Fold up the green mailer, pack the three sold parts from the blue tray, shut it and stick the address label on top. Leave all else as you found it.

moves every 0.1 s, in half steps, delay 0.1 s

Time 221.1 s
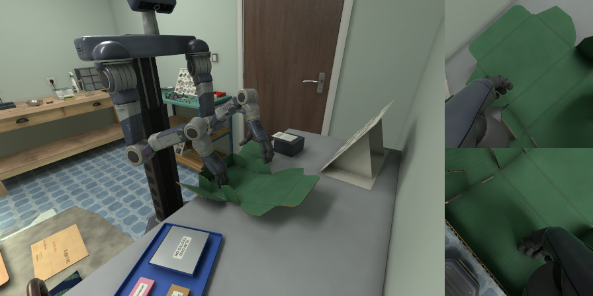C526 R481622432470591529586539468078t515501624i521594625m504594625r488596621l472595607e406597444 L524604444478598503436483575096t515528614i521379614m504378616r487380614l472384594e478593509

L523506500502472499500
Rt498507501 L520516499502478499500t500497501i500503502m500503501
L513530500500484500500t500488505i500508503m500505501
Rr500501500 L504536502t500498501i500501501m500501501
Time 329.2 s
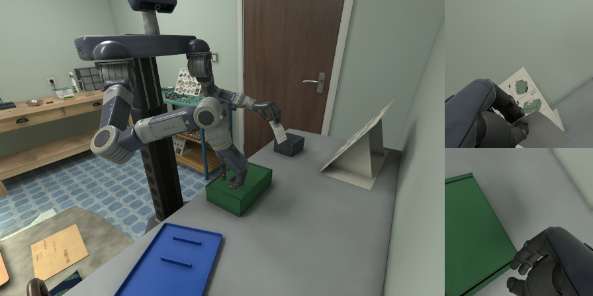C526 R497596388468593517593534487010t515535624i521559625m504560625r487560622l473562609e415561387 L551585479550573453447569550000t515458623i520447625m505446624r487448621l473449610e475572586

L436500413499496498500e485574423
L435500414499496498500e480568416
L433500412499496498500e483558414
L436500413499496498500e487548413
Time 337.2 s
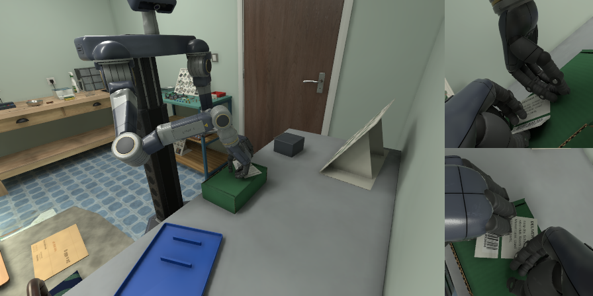C526 R505610421467593514594534495009t515534625i521559625m504558625r487559622l473562609e425569395 L512610439531588463444548567013t515466623i521437625m505437625r487436622l473434610e471594552

R541504465 Lt502516504
R536504469m500510504 Lt502517503
R530504474i500503501 Lt503518503
R518506484m499511504 Lt503519503
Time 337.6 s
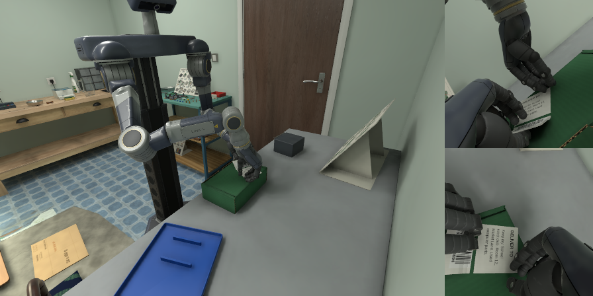C526 R514609414467593514594534495008t515534625i521558625m505557625r488559621l473562609e431564395 L512609439531588463444548567014t515466624i521437625m505437625r487436622l473434610e471594552

Rm499512504 Lt503519503
Lt502520502
R499506496i500503500m499513504 Lt502521502
R499502496 L497514500
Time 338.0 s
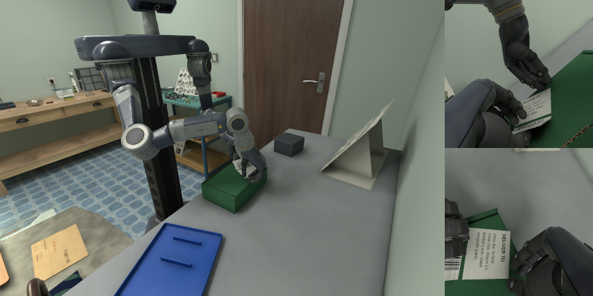C526 R515609413467593514594534495008t515534625i521558625m504557625r487560622l473562609e432564395 L512609439531588463444548567014t515467624i521437625m505437625r487436622l473434610e471594552

R493488495m499513504 L497506500t502522503
R482474494m499513504 L496500501500502500500
R455474495i500499500m499508502 L495500504493508495500t502521502
R426484497m500495498e440516486 L496502508486516488500e520482545
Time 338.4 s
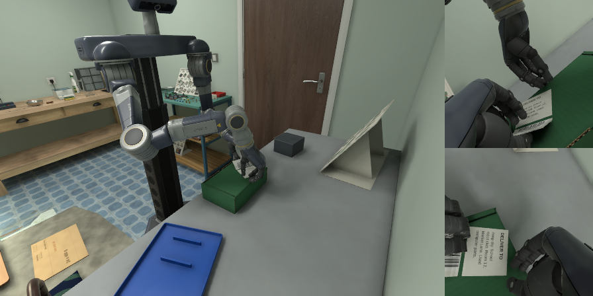C526 R513606411467593514594534495016t515534625i521561625m503570629r487560622l473562609e428565394 L513608438531587461445549567021t516473625i521437625m505437625r487436622l473434610e471594553

R419492500500498500500m501490497e433520489 L496506511482520486500t501515501
R430496502i500499500m501491497 L496508511479522486500t499511501
R454508500 L499508511480522488500t498509501
R477520500 L499510511481520489500t497508501
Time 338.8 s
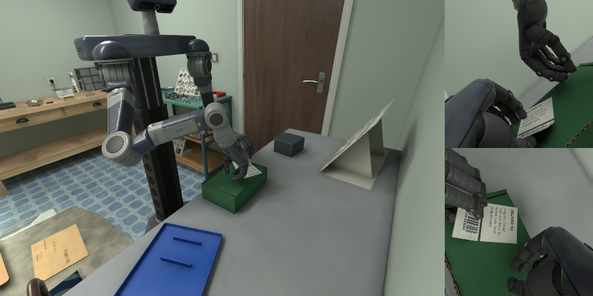C526 R497605411468594514594533496011t515534625i521560625m504561625r487560622l473562609e415570393 L512607439532577444461564566025t518477626i521437625m505437625r487436622l473434610e473589563

R493528501m500499500 L499510508485514491500t496507500
R498526501 L499510506493510495500t495505500
R498516501 L500508503498506497500t494505500
Lt493504500
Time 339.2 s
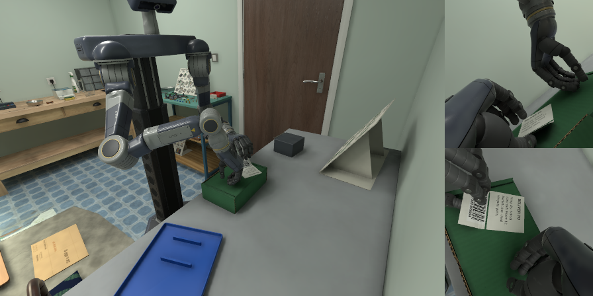C526 R495610411467593514594534496009t515534625i521559625m504558625r487560622l473562609e413572394 L512607440530569434471572563023t518475625i521437625m505437625r487436622l473434610e464589564

Rm500502501 Lt494503500
Lt494502500
Lt498497500i500503500m499504500r500504500l500505500
Rm500503502 Lt500494500i500504500m499505500r500505500
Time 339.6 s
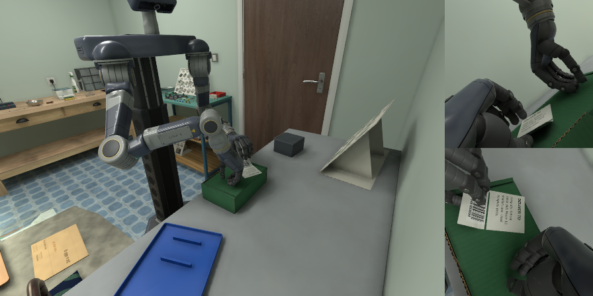C526 R496610411467594514594534496009t515534625i521559625m504558624r488559621l473562609e413572394 L512607440530569434471572563021t514473625i521437625m504437625r487436622l473434610e464590563

Ri500501501 Lt501494500i500504500m500505500r500505500l500506500
Rm500504502 Lt501493500i500504500m500505500r500505500l500506500
Ri501502501 Lt501494500i500504501m500505500r500505500l500506500
Rm499505502 Lt501494500i500504500m500505500r500506500l500506500
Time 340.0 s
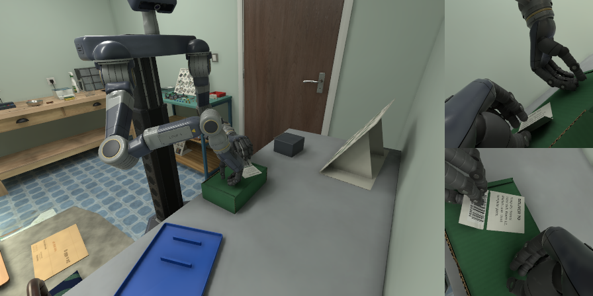C526 R496610411467594514594534496009t515534625i521558626m504557625r488559621l473562609e413572394 L512608440530569434471572563007t514466625i521442625m504444626r487443622l473442610e463590563

Lt500494500i500506500m500505500r500505500
Ri500503500m499505502 Lt500494500i500506500
Rm500505502 Lt501495498i499503499m500501499l500504499
R497506500i500503500m500506502 Lt501489496i499504498m501503498r501503499
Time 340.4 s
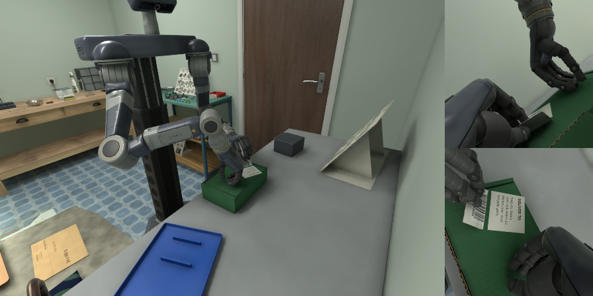C526 R496610411467594514594534496009t515534625i521559625m504558625r487560622l473562609e413572394 L512608440530569434471572563000t515461626i521448626m504448626r487447622l473447610e463590563

Lt502485493i499505497m501504497r501504498l500502500
Rm500506503
Lt501486495i500507497m500506498r500502499l500501500
Rm500507503
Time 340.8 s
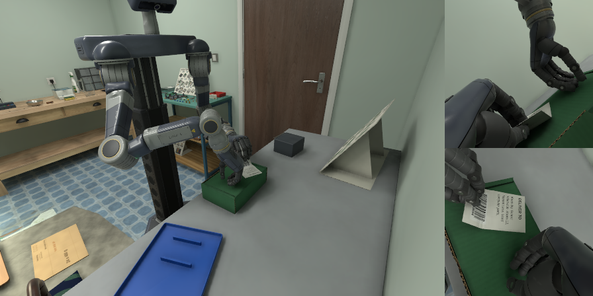C526 R496610411467594514594533496010t515534625i521559625m504558624r488560621l473562609e413572394 L512608440530569434471572563000t515459624i521448625m504448625r488450621l473450609e463590563

hold
L499502498
Rm499508503
Ri499502501
